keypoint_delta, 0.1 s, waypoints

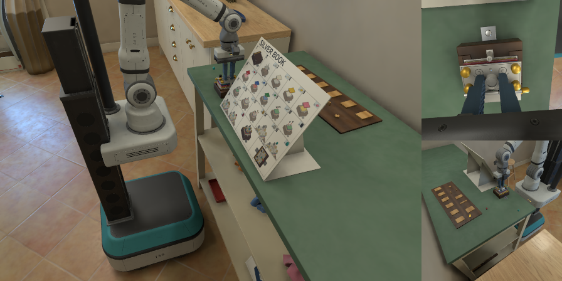R 70 582 1102, 1 100 -1, -95 1 -30, 17. Base. Camera 1506, 0 64 77, 100 1 0

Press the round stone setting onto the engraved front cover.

R501501500482501495515500506 B500500500
